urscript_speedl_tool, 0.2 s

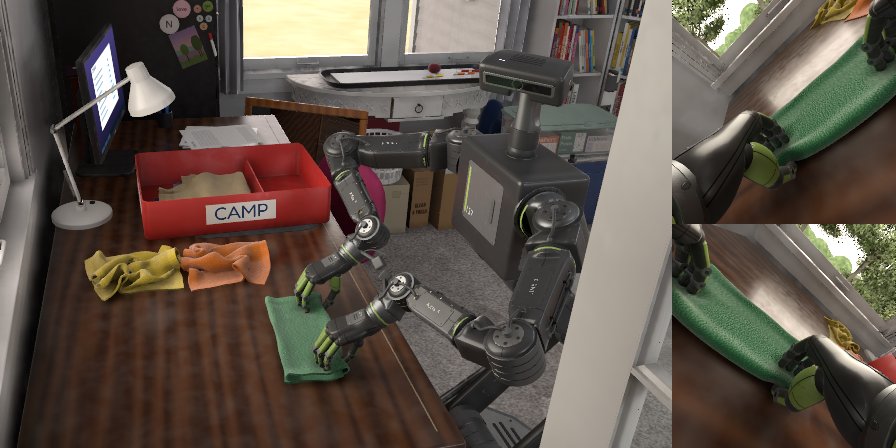R -3 938 1403, -17 98 -6, -93 -18 -33, 30, tips 15 28 123, 21 72 125, 4 74 125, -13 71 122, -28 73 109. L 42 938 1203, -17 98 -3, 97 18 14, 32, tips 16 -26 123, 21 -72 125, 4 -73 125, -12 -71 122, -28 -72 109. Base. Camera 956, 2 45 89, 100 -5 0

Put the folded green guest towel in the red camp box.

speedl(in_tool([0.000, 0.002, 0.002, 0.00, 0.00, 0.00]), a=5) # right
rq_move(229) # right
set_thumb([0.003, 0.019, 0.000]) # right
set_index([0.000, -0.013, -0.005]) # right
set_middle([0.000, -0.012, -0.001]) # right
set_ring([0.000, -0.011, 0.000]) # right
set_little([0.000, -0.008, 0.000]) # right
speedl(in_tool([0.000, -0.002, 0.002, 0.00, 0.00, 0.00]), a=5) # left
rq_move(220) # left
set_thumb([0.000, -0.017, -0.005]) # left
set_index([0.000, 0.013, -0.002]) # left
set_middle([0.000, 0.007, -0.003]) # left
set_ring([0.000, 0.007, 0.000]) # left
set_little([0.000, 0.000, 0.000]) # left
set_base([0.000, 0.000, 0.00])
